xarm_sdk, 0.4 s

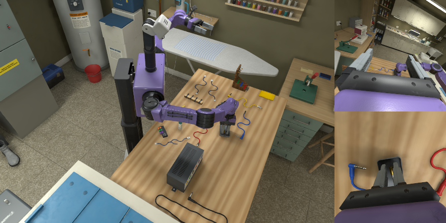R 532 -158 26, -3 -23 -97, -99 15 0, 19. L 393 245 525, 83 -55 -10, -52 -83 19, 94. Base. Camera 165 -1108 1267, -1 67 -74, 100 2 0
right.set_servo_cartesian([531.9, -158.3, 25.6, -179.9, -13.5, -98.5])
right.set_gripper_position(176)
left.set_servo_cartesian([393.0, 244.8, 525.1, 118.1, -77.7, 29.1])
left.set_gripper_position(850)
base.move(0.0, 0.0, 0.0)

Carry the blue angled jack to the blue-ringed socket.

right.set_servo_cartesian([541.3, -162.5, 61.4, -183.1, -4.9, -121.7])
right.set_gripper_position(558)
left.set_servo_cartesian([392.7, 244.7, 525.1, 118.1, -77.7, 29.2])
base.move(0.2, 0.0, 0.0)
